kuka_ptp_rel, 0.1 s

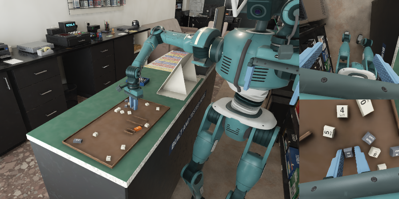R joints 70 100 -101 114 -101 61 20, 273 -482 868, 0 0 -100, -5 -100 0, 24. L joints 127 45 -92 120 125 -97 77, 320 148 1202, 0 0 -100, 0 -100 0, 110. Torso joints 445. Base. Camera 911 250 1440, -64 -61 -48, -70 72 2

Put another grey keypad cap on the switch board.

R: PTP_REL {A1 0.36, A2 0.63, A3 0.78, A4 0.58, A5 0.42, A6 1.08, A7 -0.26}
